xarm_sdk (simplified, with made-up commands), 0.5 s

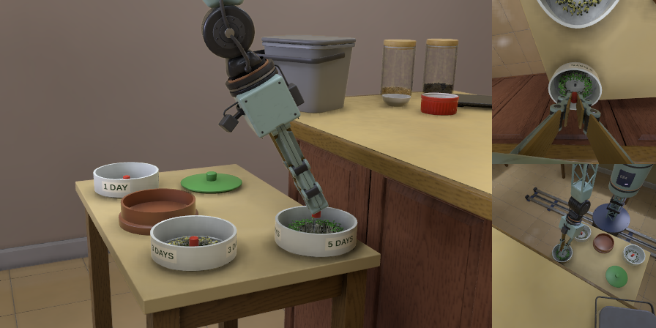R 884 -140 91, 45 -12 -88, 26 97 0, 14. Camera 348 -1030 437, 40 88 -27, 91 -41 1
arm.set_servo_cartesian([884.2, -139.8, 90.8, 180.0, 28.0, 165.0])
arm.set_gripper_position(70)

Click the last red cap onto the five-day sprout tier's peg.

arm.set_servo_cartesian([883.9, -139.8, 45.1, 180.4, 27.2, 165.2])
arm.set_gripper_position(0)
